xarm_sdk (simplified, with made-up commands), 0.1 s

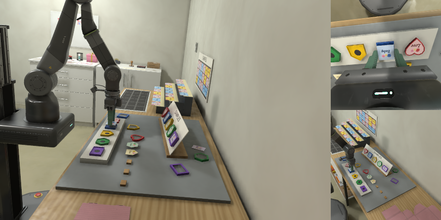R 387 -12 65, 1 0 -100, 1 100 0, 44. Base. Camera 597 -1148 487, 3 96 -29, 99 0 10
arm.set_servo_cartesian([386.7, -12.0, 64.8, 180.0, 0.4, 179.5])
arm.set_gripper_position(339)
base.move(0.0, 0.0, 0.0)

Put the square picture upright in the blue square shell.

arm.set_servo_cartesian([386.6, -12.7, 61.5, 179.9, 0.4, 179.5])
arm.set_gripper_position(309)
base.move(0.0, -0.2, 0.0)
